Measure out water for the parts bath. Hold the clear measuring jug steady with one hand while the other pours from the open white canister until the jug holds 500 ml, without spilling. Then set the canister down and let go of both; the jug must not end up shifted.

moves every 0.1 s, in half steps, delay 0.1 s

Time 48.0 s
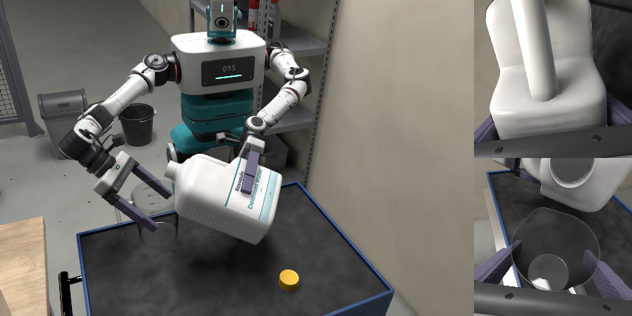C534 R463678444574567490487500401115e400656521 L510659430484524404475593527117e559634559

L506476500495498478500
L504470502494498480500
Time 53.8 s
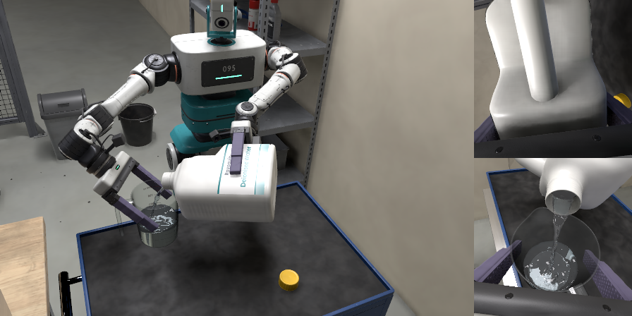C534 R463678444574567490487500401115e400656521 L510647429493521403517596520117e552623560

L502504502502498512500
L504514502502498520500
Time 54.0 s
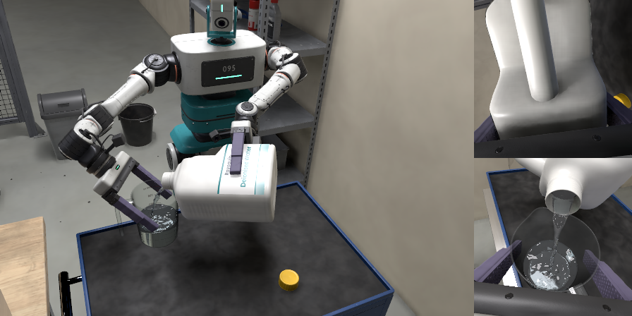C534 R463678444574567490487500401115e400656521 L510648429493521403517597520117e552623560

L504518502501500526500
L504522502503502530500
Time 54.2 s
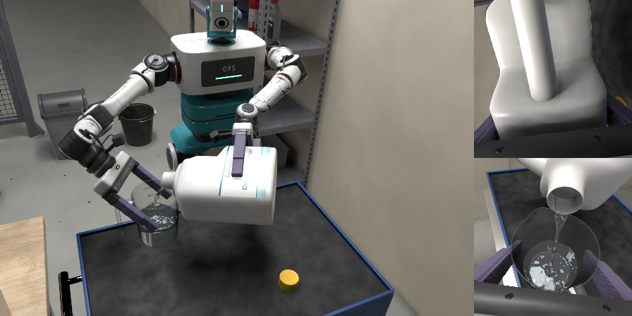C534 R463678444574567490487500401115e400656521 L511650429493522403510597521117e553625560

L502524502505500532500
L498520502503500530500
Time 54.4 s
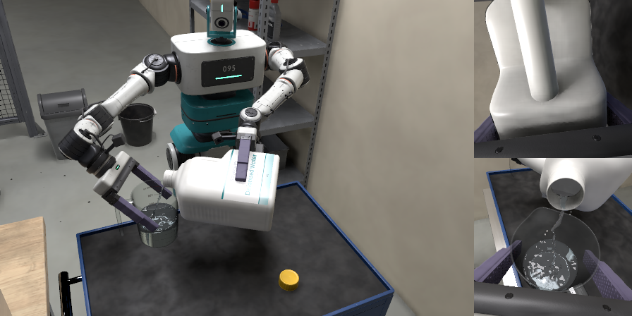C534 R463678444574567490487500401115e400656521 L511653429490522403500597523117e556627559

L494512504501500526500
L494504504502500520500
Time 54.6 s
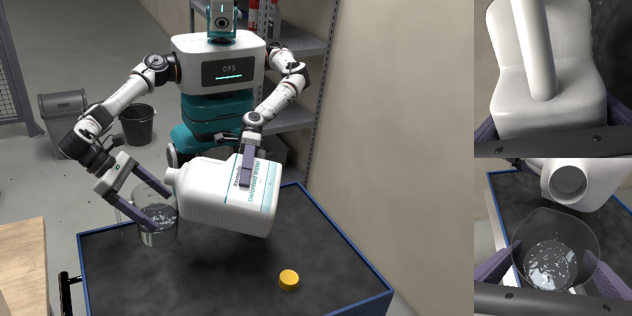C534 R463678444574567490487500401115e400656521 L511656429487523403489596524117e557631559

L496498504502500514500
hold
